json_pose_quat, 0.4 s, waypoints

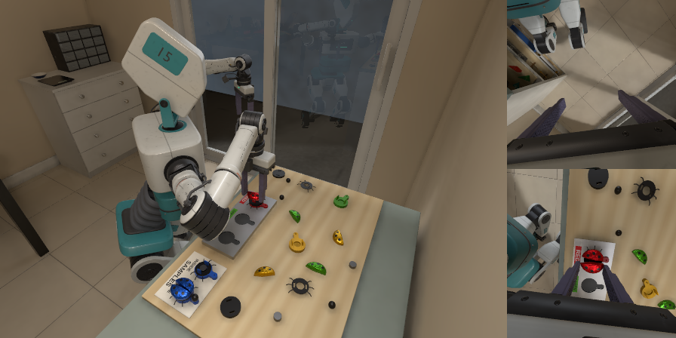R 241 -325 75, 0 0 -100, 55 -84 0, 55. L 440 201 89, 0 0 -100, 0 100 0, 128. Base. Camera -49 -956 672, 34 74 -58, 91 -42 -1
{"right": {"position": [0.241, -0.325, 0.075], "rotation": [0.000, -0.959, -0.284, 0.000], "gripper": 0.055}, "left": {"position": [0.440, 0.201, 0.089], "rotation": [0.000, 0.000, -1.000, 0.000], "gripper": 0.128}, "base": [0.000, 0.000, 0.000]}

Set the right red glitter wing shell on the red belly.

{"right": {"position": [0.241, -0.325, 0.073], "gripper": 0.045}}
